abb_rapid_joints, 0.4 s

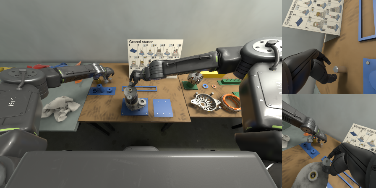R joints 98 29 -113 112 51 -34 98, 480 55 206, -17 46 -87, 94 34 0, 11, tips 13 23 104, 13 56 105, 5 37 62, -8 34 55, -17 33 50. L joints 82 39 -115 71 58 -24 16, 665 252 67, 23 29 -93, -79 62 0, 21, tips 13 -16 104, 13 -63 106, 5 -37 63, -8 -34 56, -18 -33 50. Torso joints 746. Base. Head 0 56. Camera 125 0 624, 56 0 -83, 0 -100 0
T_ROB_R: MoveAbsJ [98.4,29.0,-113.1,112.1,51.2,-33.7,97.8], vmax, fine, tool0;
T_ROB_R: g_MoveTo 11.0;
T_ROB_R: Set_thumb [13.3,22.7,104.5];
T_ROB_R: Set_index [13.4,56.0,105.5];
T_ROB_R: Set_middle [5.0,36.7,61.8];
T_ROB_R: Set_ring [-8.0,33.9,55.2];
T_ROB_R: Set_little [-17.5,32.6,49.6];
T_ROB_L: MoveAbsJ [82.3,38.6,-114.7,70.9,57.5,-23.8,15.9], vmax, fine, tool0;
T_ROB_L: g_MoveTo 21.0;
T_ROB_L: Set_thumb [12.6,-16.3,104.1];
T_ROB_L: Set_index [12.8,-62.7,105.7];
T_ROB_L: Set_middle [5.5,-36.9,62.7];
T_ROB_L: Set_ring [-8.5,-34.2,55.8];
T_ROB_L: Set_little [-18.2,-32.7,50.4];
Set_torso [746.1];
Set_base [0.0,0.0,0.0];
Set_head [0.0,56.1];

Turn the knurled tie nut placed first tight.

T_ROB_R: MoveAbsJ [92.3,27.5,-107.5,116.9,37.3,-53.4,119.2], vmax, fine, tool0;
T_ROB_R: g_MoveTo 0.0;
T_ROB_R: Set_thumb [19.3,64.8,80.5];
T_ROB_R: Set_index [22.4,14.0,77.5];
T_ROB_R: Set_middle [5.0,36.7,57.5];
T_ROB_R: Set_ring [-8.0,33.9,52.2];
T_ROB_R: Set_little [-16.6,32.6,46.5];
T_ROB_L: MoveAbsJ [81.8,38.2,-114.7,70.0,57.6,-23.3,15.9], vmax, fine, tool0;
T_ROB_L: g_MoveTo 20.5;
T_ROB_L: Set_thumb [12.5,-16.1,103.8];
T_ROB_L: Set_index [12.8,-62.6,105.7];
T_ROB_L: Set_middle [5.5,-36.9,63.0];
T_ROB_L: Set_ring [-8.5,-34.3,55.9];
T_ROB_L: Set_little [-18.0,-32.7,50.4];
Set_torso [750.1];
Set_base [0.1,0.2,0.0];
Set_head [0.1,55.9];
